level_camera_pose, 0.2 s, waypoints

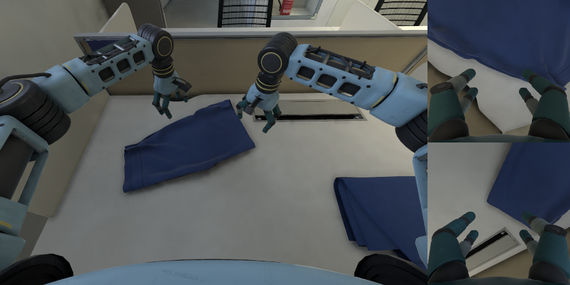R 134 423 387, -1 100 8, -81 -5 58, 75, tips 18 -46 131, 19 46 131, -19 46 131, -19 -46 131. L -143 440 467, 1 100 4, -53 4 -85, 76, tips 19 46 131, 19 -46 131, -19 -46 131, -19 46 131. Base. Head 0 55. Camera 1310, 0 82 57, 100 0 0
R534606347499600508419495558075t500500500i500500500m500500500r500500500 L464610367501600504447504415076t500500500i500500500m500500500r500500500 B500500500 E500500

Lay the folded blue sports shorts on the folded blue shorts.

R524607341499600506409497542076i500501500r500499500 L466612367501600503436503423077t500501500
